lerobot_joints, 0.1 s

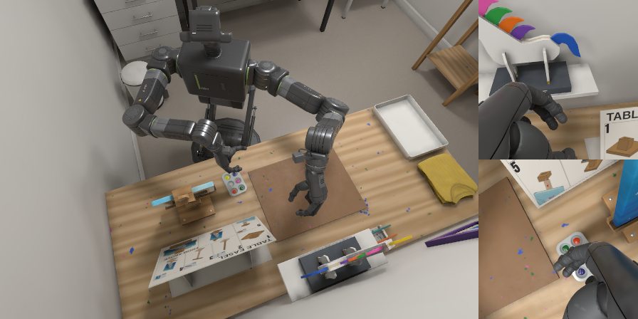R joints 99 2 -72 86 -89 82 -63, 420 191 206, -48 65 -59, 68 -15 -72, 72, tips 15 3 124, 24 90 126, 6 90 125, -10 41 66, -21 40 59. L joints 107 61 -63 83 -110 84 -108, 609 406 339, 33 -42 -85, -74 -68 5, 31, tips 15 -24 125, 23 -70 126, 6 -70 126, -10 -40 66, -21 -39 60. Torso joints 198. Base. Camera 862 278 1145, -42 -9 -90, -20 98 -1
{"right_j1.pos": 98.8, "right_j2.pos": 2.4, "right_j3.pos": -72.4, "right_j4.pos": 85.7, "right_j5.pos": -89.3, "right_j6.pos": 82.1, "right_j7.pos": -62.8, "right_grip.pos": 76, "right_thumb_x.pos": 15.0, "right_thumb_y.pos": 2.8, "right_thumb_z.pos": 124.4, "right_index_x.pos": 24.0, "right_index_y.pos": 90.1, "right_index_z.pos": 125.9, "right_middle_x.pos": 6.2, "right_middle_y.pos": 90.4, "right_middle_z.pos": 125.4, "right_ring_x.pos": -9.9, "right_ring_y.pos": 40.7, "right_ring_z.pos": 66.0, "right_little_x.pos": -21.2, "right_little_y.pos": 39.6, "right_little_z.pos": 59.3, "left_j1.pos": 107.2, "left_j2.pos": 61.0, "left_j3.pos": -62.6, "left_j4.pos": 82.8, "left_j5.pos": -110.0, "left_j6.pos": 84.4, "left_j7.pos": -108.5, "left_grip.pos": 33, "left_thumb_x.pos": 14.8, "left_thumb_y.pos": -23.5, "left_thumb_z.pos": 124.6, "left_index_x.pos": 23.4, "left_index_y.pos": -70.0, "left_index_z.pos": 125.5, "left_middle_x.pos": 6.0, "left_middle_y.pos": -69.5, "left_middle_z.pos": 125.5, "left_ring_x.pos": -9.8, "left_ring_y.pos": -40.3, "left_ring_z.pos": 66.3, "left_little_x.pos": -21.3, "left_little_y.pos": -38.9, "left_little_z.pos": 59.8, "t1.pos": 198.3, "forward.pos": 0.0, "left.pos": 0.0, "turn_left.pos": 0.0}

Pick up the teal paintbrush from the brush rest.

{"right_j1.pos": 98.7, "right_j2.pos": 2.7, "right_j3.pos": -72.4, "right_j4.pos": 86.0, "right_j5.pos": -89.2, "right_j6.pos": 82.1, "right_j7.pos": -62.8, "right_grip.pos": 76, "right_thumb_x.pos": 15.1, "right_thumb_y.pos": 2.2, "right_thumb_z.pos": 124.4, "right_index_x.pos": 24.0, "right_index_y.pos": 90.0, "right_index_z.pos": 125.9, "right_middle_x.pos": 6.1, "right_middle_y.pos": 90.6, "right_middle_z.pos": 125.4, "right_ring_x.pos": -9.9, "right_ring_y.pos": 40.6, "right_ring_z.pos": 66.1, "right_little_x.pos": -20.9, "right_little_y.pos": 39.6, "right_little_z.pos": 59.4, "left_j1.pos": 107.3, "left_j2.pos": 60.8, "left_j3.pos": -62.7, "left_j4.pos": 82.9, "left_j5.pos": -110.1, "left_j6.pos": 84.5, "left_j7.pos": -108.3, "left_grip.pos": 32, "left_thumb_x.pos": 15.2, "left_thumb_y.pos": -23.9, "left_thumb_z.pos": 123.8, "left_index_x.pos": 23.3, "left_index_y.pos": -69.9, "left_index_z.pos": 125.6, "left_middle_x.pos": 6.0, "left_middle_y.pos": -69.4, "left_middle_z.pos": 125.6, "left_ring_x.pos": -9.8, "left_ring_y.pos": -40.4, "left_ring_z.pos": 66.9, "left_little_x.pos": -20.9, "left_little_y.pos": -38.9, "left_little_z.pos": 60.1, "t1.pos": 198.3, "forward.pos": -8.3, "left.pos": 49.7, "turn_left.pos": 4.1}
